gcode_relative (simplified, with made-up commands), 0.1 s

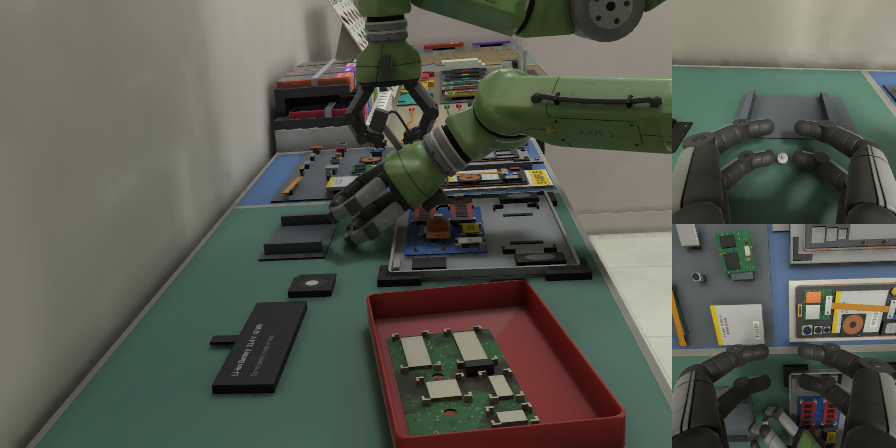R 481 -153 75, 0 0 -100, -100 1 0, 28, tips 19 -22 131, 18 22 131, -18 22 131, -18 -22 130. L 549 45 18, 85 -1 -53, -1 -100 0, 19, tips 18 17 131, 18 -17 131, -18 -17 131, -18 17 131. Base. Camera 419 1044 324, 12 -95 -29, -99 -10 -8

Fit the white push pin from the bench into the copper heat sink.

T1 G91 G1 X0.0 Y0.0 Z0.0 A0.0 B0.0 C0.0 S27.4
T2 G91 G1 X0.0 Y0.0 Z0.0 A0.0 B0.0 C0.0 S10.6
T2 M100 (thumb) 0.0 -3.1 0.0
T2 M100 (index) 0.0 2.0 0.0
T2 M100 (middle) 0.0 2.4 0.0
T2 M100 (ring) 0.0 -2.1 0.0
